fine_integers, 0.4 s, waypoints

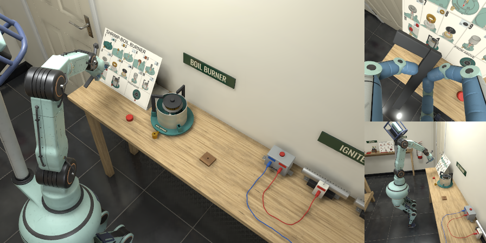R 463 300 249, 50 40 -77, 14 -91 -38, 12, tips 0 -20 132, 6 9 129, -6 9 130. Base. Camera -253 -797 1330, 50 40 -76, 63 -78 0
46308,30050,24865,-26204,-492,-7471,1178,0,-2010,13209,561,903,12950,-625,898,12981,0,0,0

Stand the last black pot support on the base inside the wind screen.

47642,15309,25966,-24913,1981,-12282,889,0,388,11348,-1540,-907,10251,1473,-823,10274,11,-11,0
